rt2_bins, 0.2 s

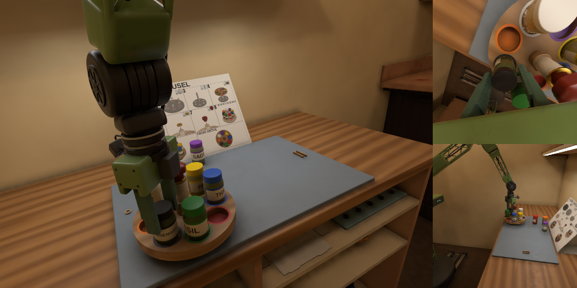R 861 226 99, -1 1 -100, 72 -70 -1, 52. Base. Camera 512 258 372, 84 -37 -39, -44 -89 -11

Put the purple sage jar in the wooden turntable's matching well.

0 128 128 150 128 128 128 127 128 128 128
